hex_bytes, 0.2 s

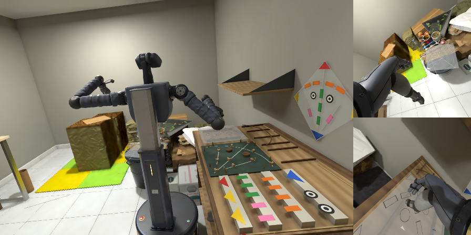R 308 469 1472, 0 100 0, 97 0 24, 20, tips 15 29 124, 24 65 125, 6 64 125, -10 40 66, -22 39 60. L -655 218 1623, 0 100 0, 9 0 -100, 96, tips 15 12 123, 21 -106 124, 4 -106 125, -13 -107 122, -28 -104 102. Base. Camera 1427, -3 27 96, 99 11 0

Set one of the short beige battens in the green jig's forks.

800800800800800800CA480080080080080080080080080080080080080080080080080080080080080000080080080080080080080080080080080080080080080092A800803
